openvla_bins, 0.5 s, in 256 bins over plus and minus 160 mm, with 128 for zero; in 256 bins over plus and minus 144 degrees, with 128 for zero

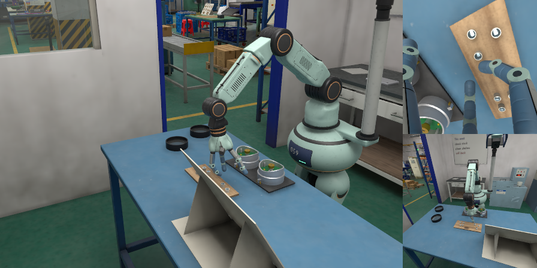R 90 140 1384, 17 94 31, -87 -1 49, 71, tips 0 -85 146, 20 12 146, -19 11 147. Base. Camera 749, 0 -92 -39

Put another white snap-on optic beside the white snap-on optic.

127 137 127 128 127 127 130 128 125 126 128 128 128 128 128 128 128 128 128
